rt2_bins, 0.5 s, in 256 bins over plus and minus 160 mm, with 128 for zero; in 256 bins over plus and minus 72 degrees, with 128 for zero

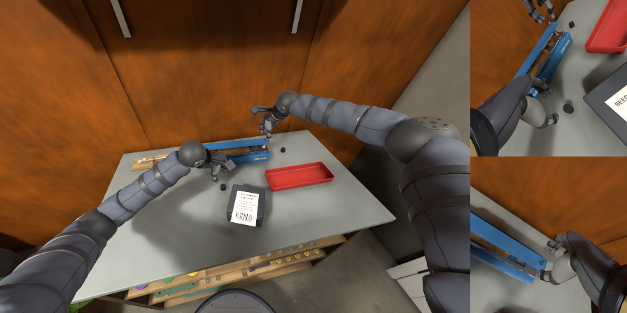R 722 -140 132, 0 0 -100, 99 16 0, 44, tips 15 18 125, 24 77 125, 6 76 125, -10 40 66, -21 39 59. L 538 62 70, 0 0 -100, -93 35 0, 43, tips 15 -18 124, 24 -76 126, 6 -76 125, -10 -41 66, -21 -39 59. Base. Head 0 43. Camera 133 0 546, 73 0 -68, 0 -100 0

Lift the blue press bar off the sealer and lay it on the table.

0 128 128 128 128 128 128 138 128 128 128 128 128 128 128 128 128 128 128 128 128 128 128 192 171 177 129 128 159 139 128 128 128 128 128 128 128 128 128 128 128 128 128 128 128 128 128 128 128 128
